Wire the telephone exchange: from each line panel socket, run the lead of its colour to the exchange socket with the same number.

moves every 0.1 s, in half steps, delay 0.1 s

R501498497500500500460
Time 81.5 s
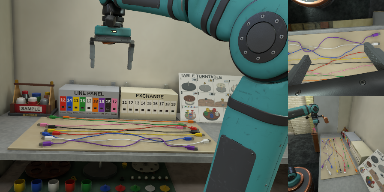C511 R475516451500600500403500474110

R495500504503496501460
R488506512505490502460
R474514530508482503460
R460522546511476504460
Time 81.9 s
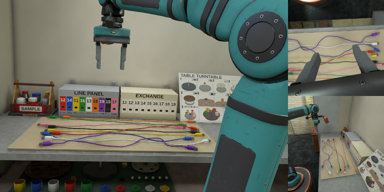C511 R473516452500600502404500471056

R445532562513470505476
R433540577514468506500
R427546584515468508500
R423548588515468508500
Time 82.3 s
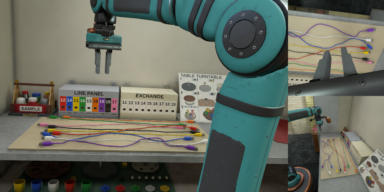C511 R464522463496600508411500455022

R423550588514468511500
R423552588514468511500
R423552588512468512500
R423554588512468512500
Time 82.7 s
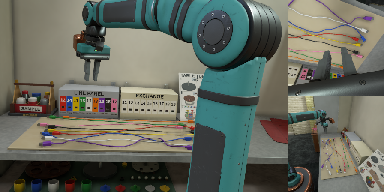C511 R451531479489598515421500439022

R423554588512468512500
R424556587512468512500
R423556586511468513500
R426558586511468514500
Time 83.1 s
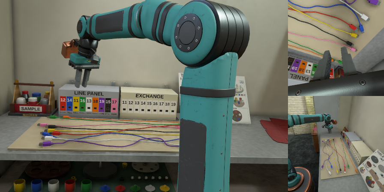C511 R438541494480596518434500425022

R426558586510468515500
R426558586510468515500
R426560586507468514500
R426560586508468516500
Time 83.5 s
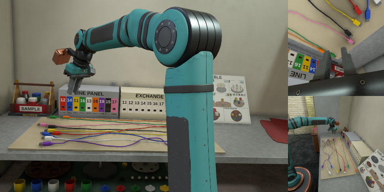C511 R425551509469593518450500414022

R428562586508468516500
R428562586508468516500
R427562584505468515500
R427564584505468515500
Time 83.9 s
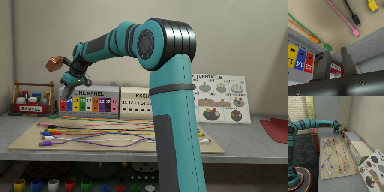C511 R412562524458589515467500406022

R433560579503468516500
R441554571504468518500
R454544557503470516500
R466532541502474514500
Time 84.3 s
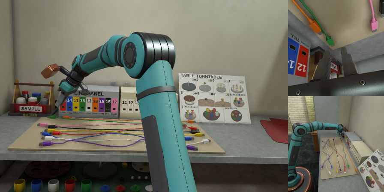C511 R402572537449585509483500401022

R479518526500482509500
hold
R497500504
hold
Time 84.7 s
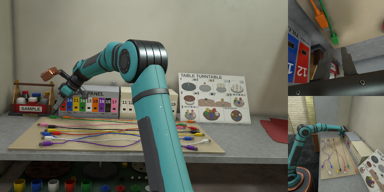C511 R397576543443582502496500400022

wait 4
R504494498
hold
R505494497
hold
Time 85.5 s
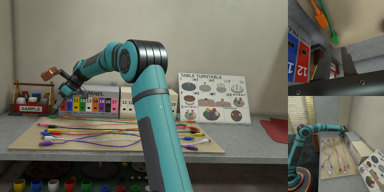C511 R397576543443582502496500400022

hold
hold
R486502498
R471510500
R467524500
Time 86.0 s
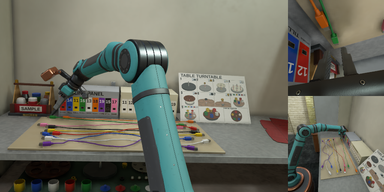C511 R397576542443582502496500400022

R478536500
R490544498501502502500
R497544499
R502538499
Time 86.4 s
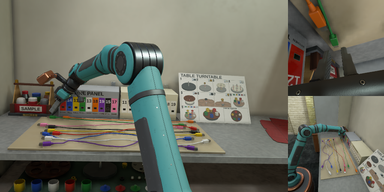C511 R392582543443582502496500400022

R502530499
hold
R502506499
hold
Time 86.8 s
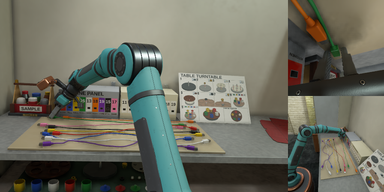C511 R392588543442582503495500400022

hold
R502496499500500500478
hold
hold
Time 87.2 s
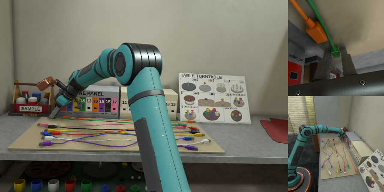C511 R392588543442582503495500400021

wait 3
R504490498500504500500
R506478495500510500500
R514464491500520500500
R523456487500532500500
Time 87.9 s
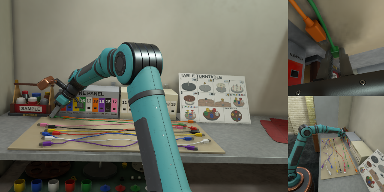C511 R392588543443582504493500400014

R532458483501542502500
R540466481500548500500
R544472481502548499500
R549476483502548499500
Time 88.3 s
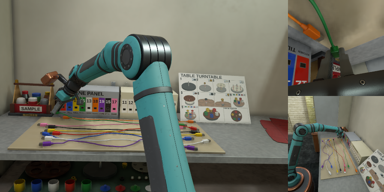C511 R396581540445582516472500404014

R551482487502548499500
R554484487500550500500
R554486492500550500500
R556488496500550500500
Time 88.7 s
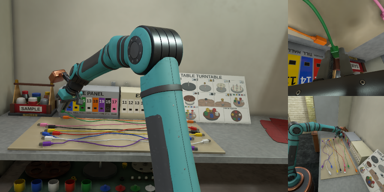C511 R406578537453582533442500418014

R556492502502548499500
R556494506502550499500
R554496512500550500500
R552496515500550500500
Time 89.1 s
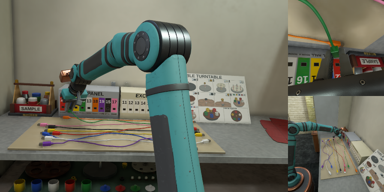C511 R415577538464582545421500438014

R548498521500548500500
R544498528502550499500
R538500537502550499500
R530504543500548500500
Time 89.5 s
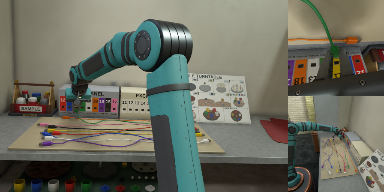C511 R422577541477582553408499460014

R521506543500542500500
R511506537500534500500
R505502524502524499500
R502500513
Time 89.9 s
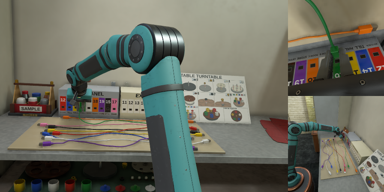C511 R426579549492582557401499487014

hold
hold
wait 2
R504496503
R504496509
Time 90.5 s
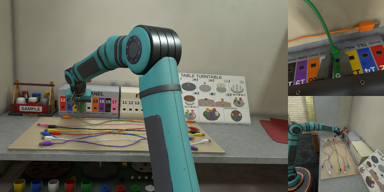C511 R426579550494581558400500490014

R503496512
R502496514
R502494513
R502494513
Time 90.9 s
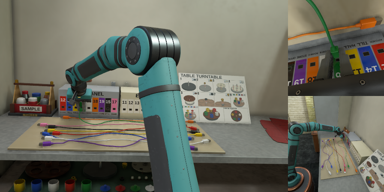C511 R426579552494582558400500490014

R502496513
R500498513
R500498513
R500498513
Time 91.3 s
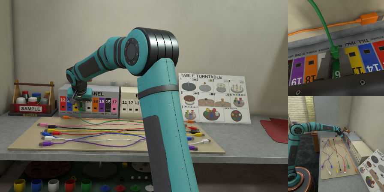C511 R426579555494581558400500490014

R502496513
R501496515
R502496517
R500496518
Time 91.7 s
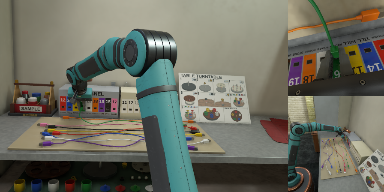C511 R426579557494582557400500490014

R500496518501500502500
R499496521
hold
hold
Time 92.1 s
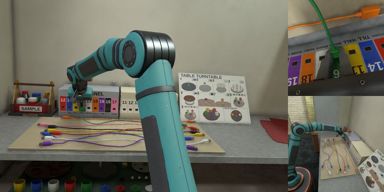C511 R425579558495583556400500491014

hold
R502496504
R503496496
hold
R503496496
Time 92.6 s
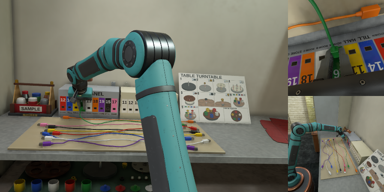C511 R425579558494582557400500490014

hold
hold
hold
R504496498500500500510
R504496498500500500508
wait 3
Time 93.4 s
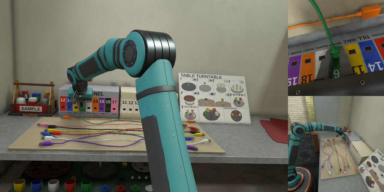C511 R425579558494582557400500490014

hold
R501496497500502500500
R503490492500508500500
R508482485500514500500
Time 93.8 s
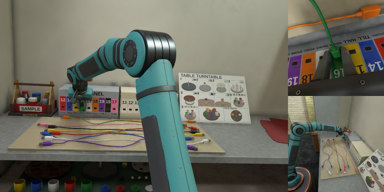C511 R426579558494582557400500490022

R524470475500526500500
R544462468500534500500
R571458464500540500500
R596460465500544500500
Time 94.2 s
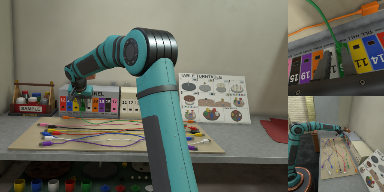C511 R430574554503582557400499506022

R615468471500544500500
R626472475500544500500
R633480481499544498500
R636484483499544498500
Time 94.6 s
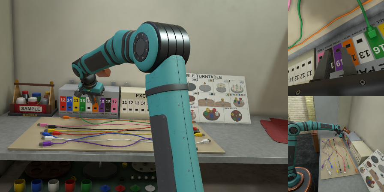C511 R446570549515582555404499528022

R635490486499544498500
R636494488499544498500
R635496491499544498500
R636500492499544498500
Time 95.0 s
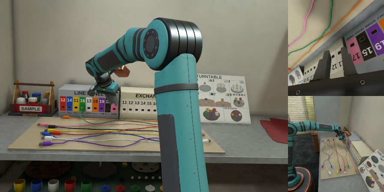C511 R471568546530582548416499554022

R636500492499544498500
R637500494500544500500
R635504495500544500500
R637508494499546498500
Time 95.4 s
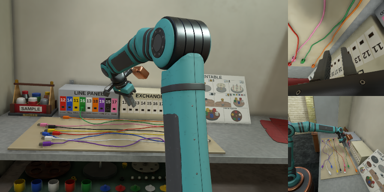C511 R491568545540582540430499571022

R635510495499546498500
R635512495499544498500
R635514495499544498500
R635518495499544498500
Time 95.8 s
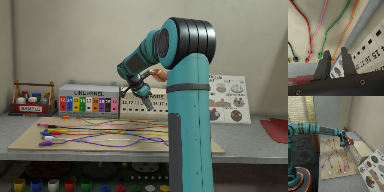C511 R516570544550582527454499589022

R633520496499544498500
R630524498500544500500
R618526497500544500500
R602526495500542500500
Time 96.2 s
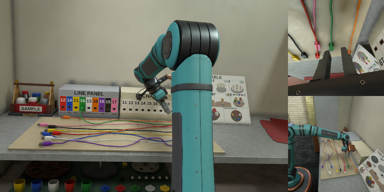C511 R536574543555582514475500597022

R577524494499536498500
R555520494499528498500
R531510496
hold
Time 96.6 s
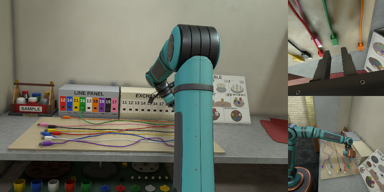C511 R551578542557582501498500600022

R504498498500502500500
R499498498
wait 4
R496498497
hold
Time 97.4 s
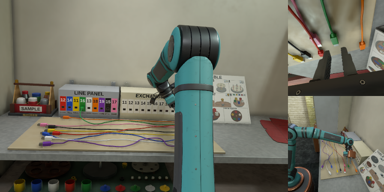C511 R553579542557582500500500600022

R496498497
hold
hold
R506510499
R511524499
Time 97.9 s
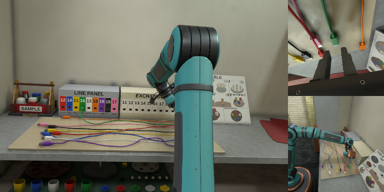C511 R552579542557582500500500600022

R513536498
R508540498
R504534498
R502528499
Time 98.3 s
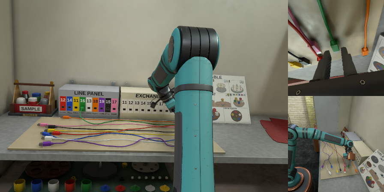C511 R554585542557582500500500600022

R501516497
hold
hold
hold
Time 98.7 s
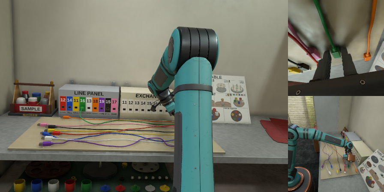C511 R554588542557582500500500600022

R499498498500500500478
hold
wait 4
R499496498
R497484499500494500500
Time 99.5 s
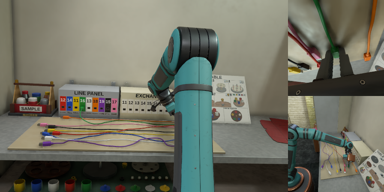C511 R554588542557582500500500600014

R494472501502484499500
R487462502502472499500
R481460502502462499500
R476464505500456500500
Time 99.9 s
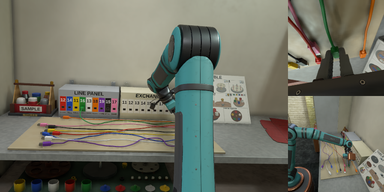C511 R553585542557582504493500600014

R471470505500454500500
R466476508500452500500
R464480508500452500500
R462482509501452502500
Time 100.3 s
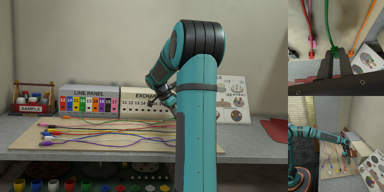C511 R549580544554582519467500594014

R462486509501452502500
R462488509503452501500
R461490512503452501500
R461492512500454500500
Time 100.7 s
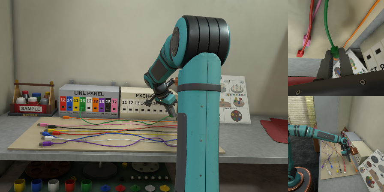C511 R542578546545582535439500579014

R461492512500454500500
R462492514500452500500
R462494514501452502500
R463496516501452502500
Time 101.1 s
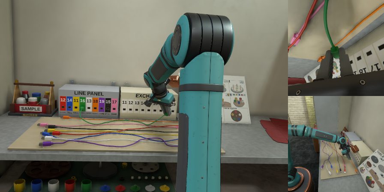C511 R535577549534582546419501559014

R463498516501452502500
R464498517501452502500
R464498517501452502500
R466498521501454502500
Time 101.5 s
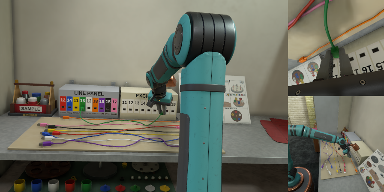C511 R529577552520582553406500534014

R468500522503454501500
R471502527503454501500
R474504528500454500500
R481506529500460500500
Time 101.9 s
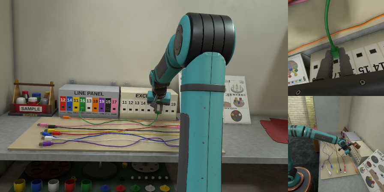C511 R524578556504582557400500507014

R488506526500470500500
R495502518
hold
hold
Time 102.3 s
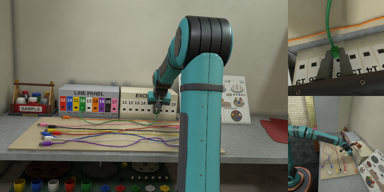C511 R522579561495582557400500491014

R499498498500498500500
hold
hold
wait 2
R497496504
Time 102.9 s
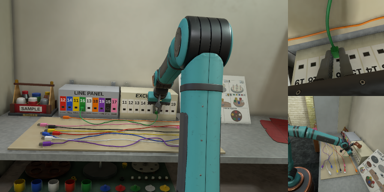C511 R522579561494582557401500490014

R497496508
R497498512503500501500
R498498514
R498496514
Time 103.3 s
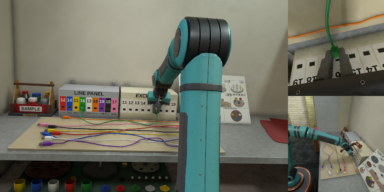C511 R521579562494582557400500490014

R497496512
R497496512
R499498512
R498498514500500500500
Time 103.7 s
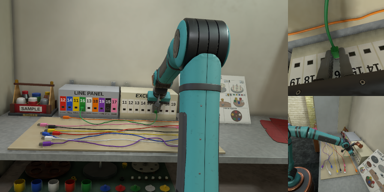C511 R521579565494582557400500490014

R498498514
R496498515
R497498517
R497498517
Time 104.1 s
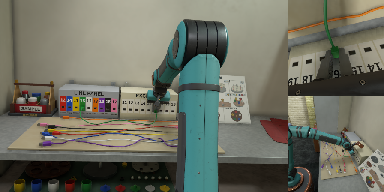C511 R521579567494582556400500490014

hold
hold
hold
R499498503
R500498496
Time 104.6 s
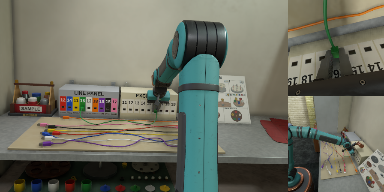C511 R521579567494583556401500490014

R499498494
hold
hold
R500498496500500500510
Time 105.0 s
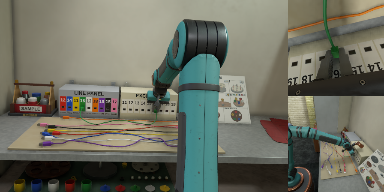C511 R521579567494582557400500490014

R500498496500500500508
hold
hold
R498496496
R498490492500494500500
